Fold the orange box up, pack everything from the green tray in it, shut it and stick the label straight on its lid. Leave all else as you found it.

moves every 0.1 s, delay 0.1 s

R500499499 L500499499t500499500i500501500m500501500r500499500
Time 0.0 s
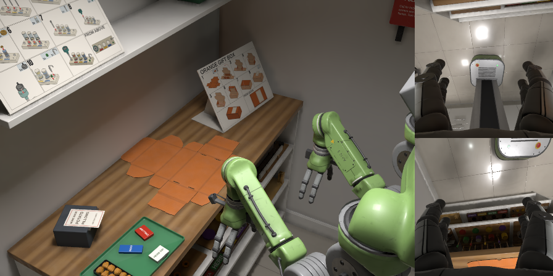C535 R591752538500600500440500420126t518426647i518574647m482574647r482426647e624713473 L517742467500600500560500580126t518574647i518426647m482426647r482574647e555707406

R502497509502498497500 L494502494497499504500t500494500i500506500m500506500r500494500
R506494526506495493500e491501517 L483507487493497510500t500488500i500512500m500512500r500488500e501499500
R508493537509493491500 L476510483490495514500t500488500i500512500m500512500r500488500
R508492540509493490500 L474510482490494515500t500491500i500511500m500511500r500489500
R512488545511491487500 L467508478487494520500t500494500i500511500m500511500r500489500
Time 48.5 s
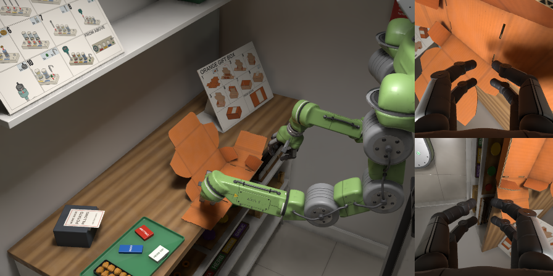C535 R565747581479590537412466533023t519480647i518520647m482520647r482480647e652710564 L499759545492567574475570433024t519520646i518480646m482480647r482520647e579718478

L502499500500500500500
R501500500
R502501501
hold
R501500500
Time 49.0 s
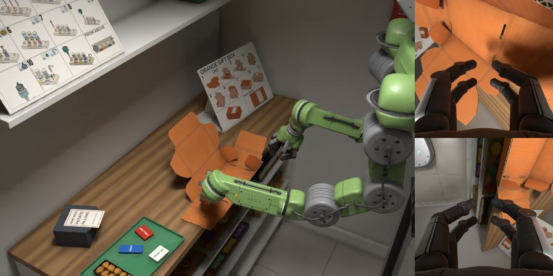C535 R565747581479591537412466533023t519480647i518520647m482520647r482480647e652710564 L499759545492567574475570433024t519520646i518480646m482480647r482520647e579718478

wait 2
B501502499
B506511494
B513524486
L498501497 B520536479
B525545474
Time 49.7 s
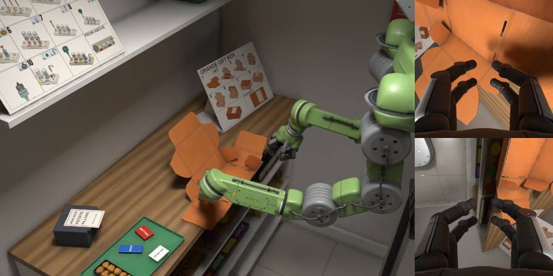C535 R564747581479591537413466535023t519480647i518520647m482520647r482480647e649710560 L497758545493567574473570433024t519520646i518480646m482480647r482520647e574718476

B527549471
B527548471
B524543474
B519534480
R506500504500500501500 B512522487
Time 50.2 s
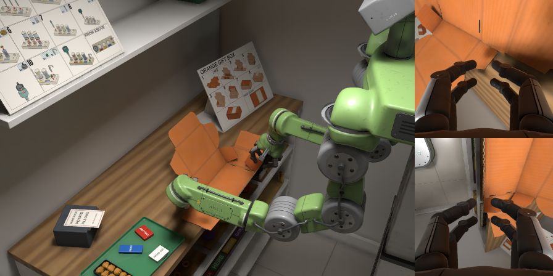C535 R547747569484590540416467543023t519480647i518520647m482520647r482480647e632710542 L477759540501567574468571437024t519520646i518480646m482480647r482520647e549718466

hold
hold
hold
R502499500
hold
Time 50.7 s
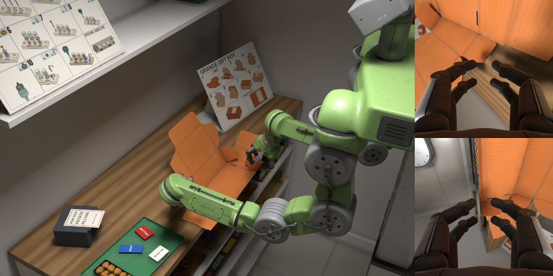C535 R545747568484590540418466545023t519480647i518520647m482520647r482480647e629710538 L475758541503567574465570438024t519520646i518480646m482480647r482520647e544718464

hold
hold
hold
hold
hold
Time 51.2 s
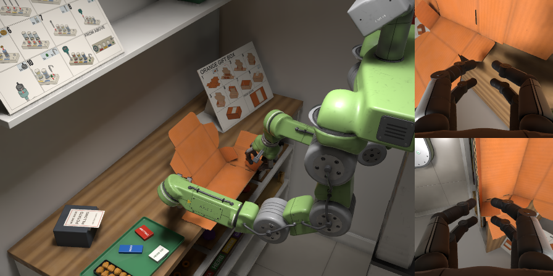C535 R544747567485590540418466545023t519480647i518520647m482520647r482480647e628710538 L474759541503567574466570438024t519520646i518480646m482480647r482520647e543718464

R503506500 L487507507t500497500i500503500m500503500r500496500
R502514501500501501500 L474515513t500496500i500505500m500505500r500495500
R498525503 L477516513500501500500t500496500r500495500
R495531506 L488514509t500496500i500505500m500505500r500495500
R495529508500500500500 L496508504500500501500t500496500i500505500m500505500r500495500
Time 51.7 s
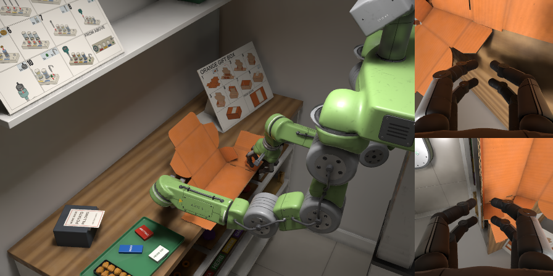C535 R545753568484590540418465546023t519480647i518520647m482520647r482480647e630712538 L467764545504567574466571438017t519517646i518483646m482483647r482516647e535716468

R498522508e496516499 Lt500496500i500505500m500505500r500495500e500500501
R501512504 Lt500496500i500505500m500505500r500494500
R501503501 Lt500496500i500505500m500505500r500494500
Lt500496500i500505500m500505500r500494500
Lt500496500i500505500m500505500
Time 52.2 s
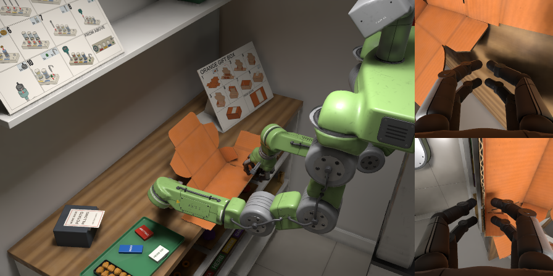C535 R543763571485590540418465546023t519480647i518520647m482520647r482480647e628717537 L466766546503567574465570438005t519511646i518490647m482490647r482509647e534716468

Lt500496501i500504500m500505500
Lt500496500i500503500
Lt500493497i500511495m500512494r500487494
L501498500t500489494i500517491m500518491r500482491
Lt500496498i500507497m500507497r500492497
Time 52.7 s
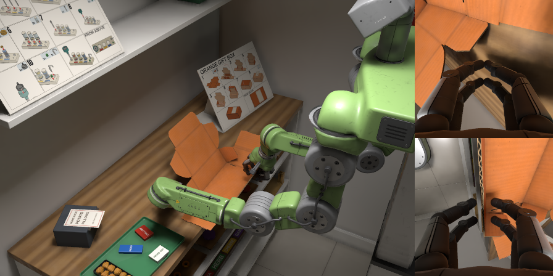C535 R543763572485590540418466546023t519480647i518520647m482520647r482480647e628717537 L465766546503567574465570438000t519506647i518494647m482494647r482506648e534716468

Lt500497499
L501500500t500498499r500494497
Lm500506497
Rt500505500i500495500m500495500r500505500 Li500506498
Lt500497498r500494497
Rt500505500i500495500m500495500r500505500
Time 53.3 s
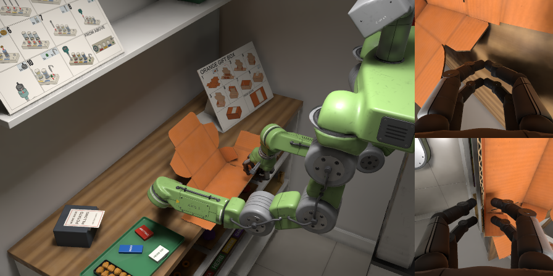C535 R543763572485590540418465546022t519481647i518519647m482519647r482481647e628717537 L465766546503567574465570438000t519507647i518495647m482494647r482506647e534716468

Rt500505500i500495500m500495500r500505500 Li500505497m500505497
Rt500505500i500495500m500495500r500505500
Rt500505500i500495500m500495500r500505500 Lr500495497
Rt500505500i500495500m500495500r500505500 Lt500497499
Rt500505500i500495500m500495500r500505500 Lm500505498
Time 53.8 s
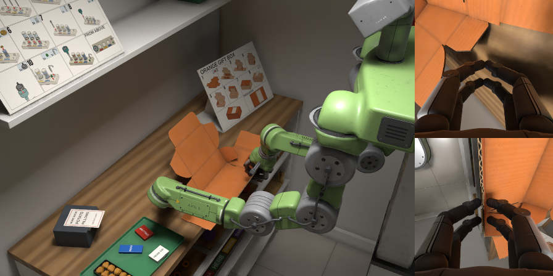C535 R543763572485590540418465546006t519490647i518511647m482512647r482488647e628717537 L465766546503567574465570438000t519507646i518495646m482494646r482506647e534716468

Rt500505500i500495500m500495500r500505500 Li500504498
Rt500501500i500498500m500497500r500503500
Rt500511494i500483491m500483491r500516492
Rt500522486i500468479m500469479r500530480
Rt500530480i500459468m500460469r500540469 Lt500498498
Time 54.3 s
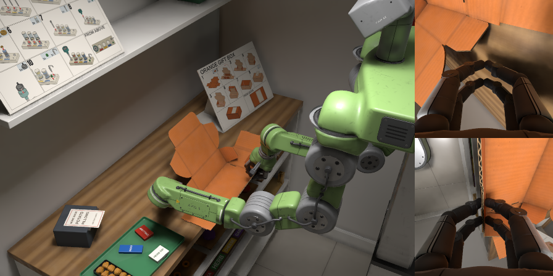C535 R543763571485590540418465546000t519494647i518508647m482507647r482493647e628717537 L465766546503567574465570438000t519507646i518494646m482494646r482506646e534716468

Rt500528481i500460470m500461471r500538471 Lm500504498
Lr500496498
Ri500461471m500462472
L505501504
L512504513
L521506511
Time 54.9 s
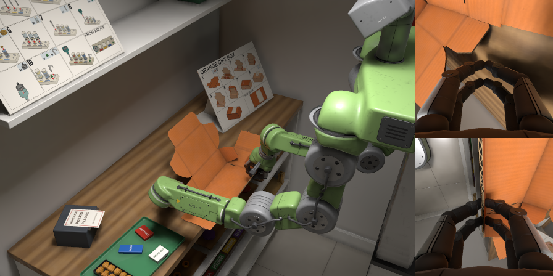C535 R543763571484590540418465546000t519495646i518507646m482506646r482494646e628717537 L467766548503567574465570438000t519508646i518495646m482494646r482506646e534716469

L530506496
R499499500498500497500 L534504485500501499500
R495497502495500491500 L535503484500503497500
R494497503495500490500 L532502491500506494500
R495498502497500495500 L530503499499508492500r500496498
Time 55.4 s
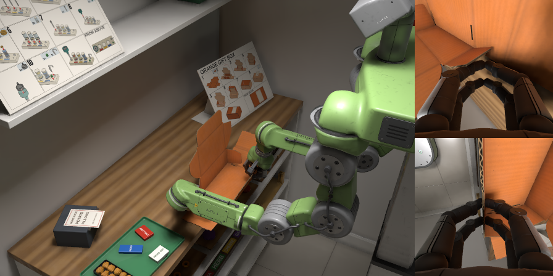C535 R542763572492593536416474547000t519495646i518507646m482506646r482494645e624716538 L483769545507567574465571439000t519508646i518495646m482494646r482506646e546720464

L529502507498509491500
L529501513498510491500m500503498
L524500520498509493500t500498499
L517500525498506495500
L512499527499503497500i500503499
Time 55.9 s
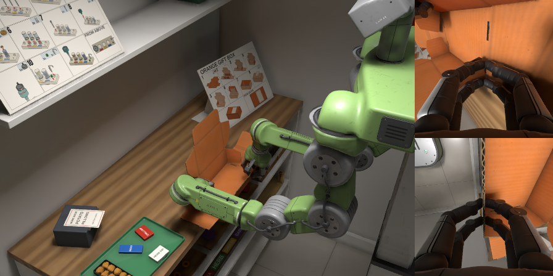C535 R541762573494594535415477548000t519495645i518507646m482506646r482494645e620716538 L497770551528567569467574441000t519508646i518495646m482494645r482507646e545719467

L511499527r500496498
L508499520
L504499509t500503501i500498501m500494502r500504501
L497499490500501500500t500500501m500497501r500502501
L487498467499502498500i500499501m500498501
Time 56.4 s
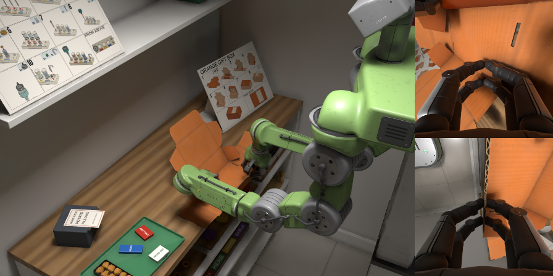C535 R541762573495594535415477548000t519495645i518507646m482506645r482493646e620716538 L500770561530567568467574442000t519509646i518494646m482492646r482507646e543717473

L479496452499503497500t500498500r500500501
L475493448499504497500t500497500i500501500m500501500r500499500
L489493449498505497500t500497500m500502500r500498500
L515494450496507495500t500497498i500508496m500505497r500494497
L539496453494510493500t500485491i500525486m500522488r500478487
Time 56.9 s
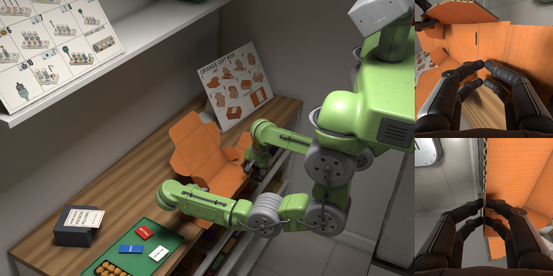C535 R541763572494594535415477548000t519495645i518507646m482506646r482494645e620716538 L493767536538567564467574442000t519507647i518493647m482492646r482507647e539716466

L550496458493511492500t500481489i500530482m500526484r500473483
L554498464493512492500t500488494i500519490m500516492r500484491
L556499470492512492500t500496498i500508497m500505498r500494498
L548500488493510493500t500500499i500503499m500499500r500499500
L533501515495507495500i500503499r500499500
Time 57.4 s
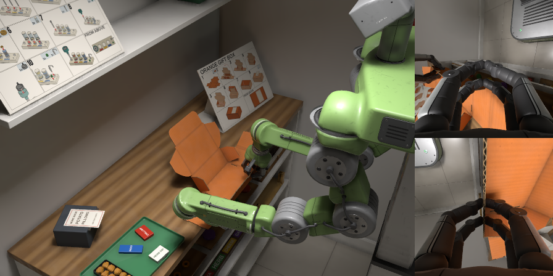C535 R541762572494594535415477548000t519495645i518507646m482506646r482494645e620716538 L521766516557567546466571439000t519507646i518496646m482494645r482505645e554713459

L509502529t500499499i500503498r500499499
L481502528m500502499
L466503525501499501500
L465504524504496503500
Rt500526483i500459469r500538472 L474504525506492505500r500498499
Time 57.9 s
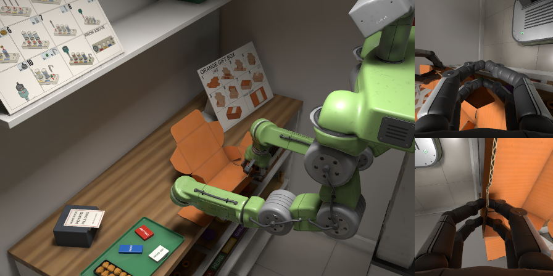C535 R541762573494594535415477548000t519496645i518508646m482506646r482494645e619716538 L516768530561567543465571438000t519508646i518495646m482492645r482506645e546712465

L484503529508489507500
L497502531507489508500m500502500
L509501530506490508500
L517501528504493506500
L520501526r500497499
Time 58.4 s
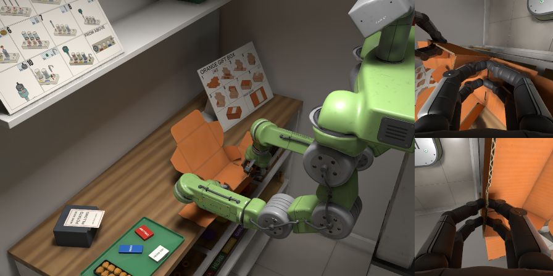C535 R541762573495593535415477548000t519496645i518508646m482506646r482494645e620716538 L511769546544567559467574441000t519510646i518498645m482492646r482506645e547717467

L516500519i500501500m500503499
L508500508
L496500491501499500500t500487494i500516491m500517492r500483492
L483498473502498501500t500483491i500523486m500523487r500477487
L474496461502497502500t500486494i500519490m500518491r500482491
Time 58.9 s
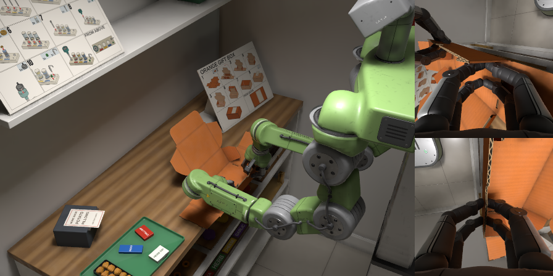C535 R541762573494594535415477547000t519495645i518507646m482506646r482494645e620716538 L514770550542567561467574442000t519507645i518496645m482494645r482505645e550718467

L471495457502496503500t500485493i500521488m500520489r500480489
L474495464499495499500t500482491i500525485m500524486r500476486
Ri500459468r500537473 L480494478495493491500t500480489i500529482m500528483r500472483
L485495491491490484500t500477486i500532478m500531479r500469479
L489497500489488480500t500474484i500536474m500535476r500466476
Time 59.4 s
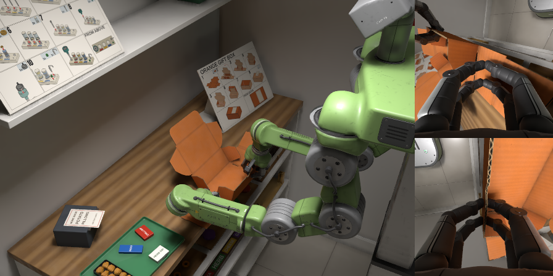C535 R541762572494594535415477548000t519496645i518508646m482506646r482494645e620716538 L501767532539566564479574436000t519506645i518497645m482494645r482504645e548717462

L492497504488487478500t500472482i500539470m500538472r500463472
L493498504488487477500t500478486i500532477m500531479r500470479
L493499503488487477500t500485491i500524486m500522487r500478487
L493500503488487478500t500492495i500514492m500513493r500488493
L493500502488487478500t500499498i500504498m500502498r500498498
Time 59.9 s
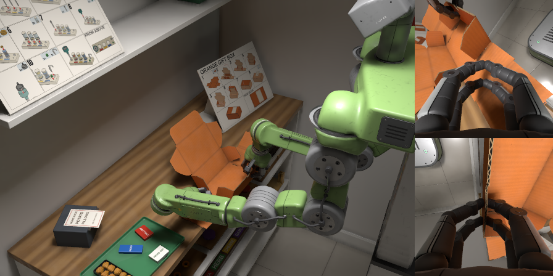C535 R541762572494594535415477548000t519496645i518508646m482506646r482494645e620716538 L496766534552560561525557422000t519506645i518497645m482494645r482504645e535710467

L493500502488487478500t500501500i500501500m500500499r500501500
L493501502488486478500m500500499
L494501502489486478500
L494502502489487477500t500498499m500501500
L494502502488487478500
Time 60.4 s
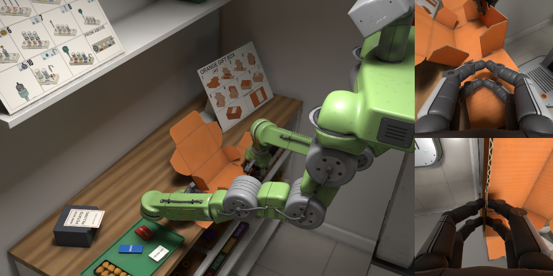C535 R541762572494594535415477548000t519496645i518508646m482506646r482494645e620716538 L493767536560549563562521424000t519509646i518496646m482492645r482506645e522704471

L495501501491490483500i500502499
L498500500496495492500m500502499
Lr500498499
L502499500
hold
